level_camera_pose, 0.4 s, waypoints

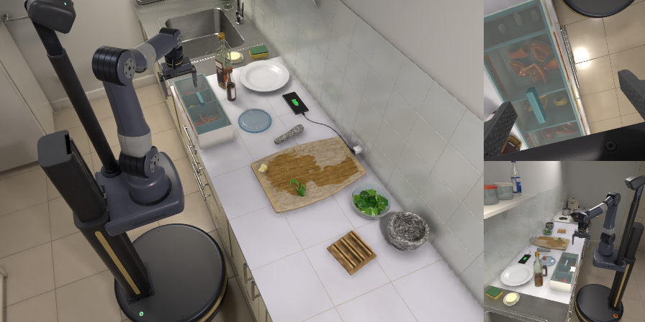R -280 962 1184, 1 100 1, -93 1 -38, 110. Base. Camera 1226, -3 77 64, 100 4 0
R430740546501600501407501462110 B500500500

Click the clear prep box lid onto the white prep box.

done
